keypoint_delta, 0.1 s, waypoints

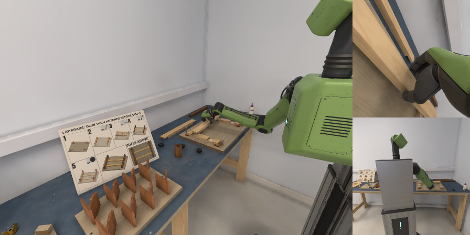R 233 499 1135, 28 83 48, -76 -12 64, 34, tips 14 22 124, 23 71 126, 6 71 125, -10 43 55. Base. Camera 567, -1 37 93, 100 3 0

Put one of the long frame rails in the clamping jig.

R500508500489497509511500491t503526492i499487496m499489496r500500500 B500500500
